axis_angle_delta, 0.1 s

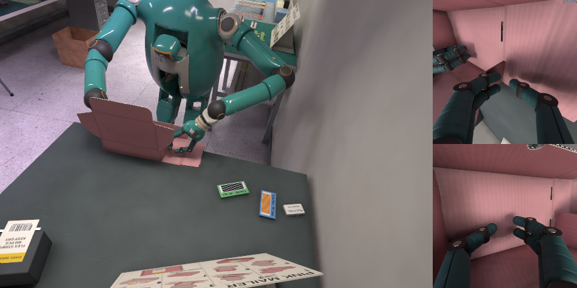R 502 31 827, -27 30 -91, -19 91 36, 27, tips 0 -22 145, 12 22 146, -12 22 146. L 473 209 846, 37 -54 -76, -16 77 -62, 14, tips 0 16 146, 12 -15 146, -12 -15 146. Base. Camera 1112 539 1558, -71 -18 -68, -35 93 12

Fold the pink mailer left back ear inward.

right position: -0.5 0.1 -1.1; rotation: 0.37 0.93 -0.07 1.1; gripper: 3.8; thumb: 0.0 -1.1 0.3; index: 0.0 0.1 0.1; middle: 0.0 0.0 0.0
left position: 0.1 -3.3 0.0; rotation: 0.96 0.26 0.00 5.7; gripper: 1.4; thumb: 0.0 0.0 0.0; index: 0.0 0.0 0.0; middle: 0.0 0.0 0.0
base: 0.0 0.0 0.0
